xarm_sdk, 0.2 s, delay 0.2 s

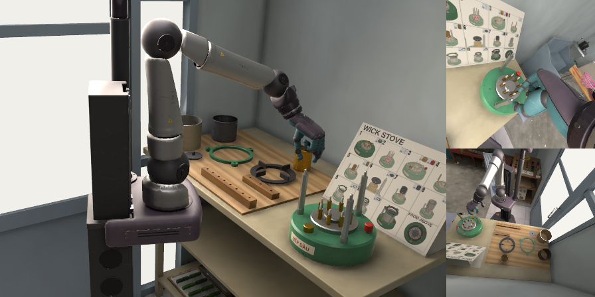R 462 -14 254, 1 0 -100, 84 -54 1, 14, tips 15 26 124, 15 67 125, 7 43 74, -10 40 66, -21 39 59. Base. Camera -98 -1204 776, 23 90 -37, 97 -22 6
arm.set_servo_cartesian([462.4, -14.0, 254.0, 179.6, -0.3, 57.2])
arm.set_gripper_position(126)
arm.move_thumb(14.5, 26.0, 124.1)
arm.move_index(14.8, 67.3, 125.4)
arm.move_middle(6.6, 43.3, 74.4)
arm.move_ring(-9.9, 40.0, 66.0)
arm.move_little(-21.1, 39.3, 59.3)
base.move(0.0, 0.0, 0.0)

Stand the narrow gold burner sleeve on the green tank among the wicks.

arm.set_servo_cartesian([462.7, -15.5, 253.7, 179.7, -0.5, 57.2])
arm.move_thumb(14.1, 25.8, 124.4)
arm.move_index(14.7, 66.9, 125.4)
arm.move_middle(6.6, 43.3, 74.0)
arm.move_ring(-10.0, 40.0, 65.4)
arm.move_little(-21.5, 39.2, 58.7)
base.move(-16.6, 44.7, -0.1)
